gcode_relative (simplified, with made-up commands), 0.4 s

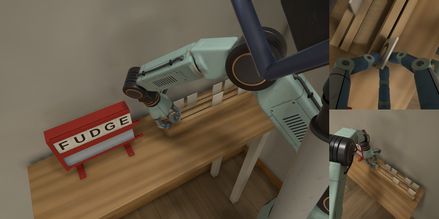R 407 305 95, 10 -42 -90, -97 -24 0, 17, tips 0 -16 146, 14 8 147, -15 9 146. Base. Camera -154 444 765, 67 -14 -73, -25 -97 -5

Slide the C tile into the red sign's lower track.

G91 G1 X2.8 Y-3.3 Z-10.0 A0.0 B0.0 C0.0 S3.2
M100 (thumb) 0.0 7.4 0.1
M100 (index) -5.1 -3.0 -0.3
M100 (middle) 5.1 -2.9 0.2
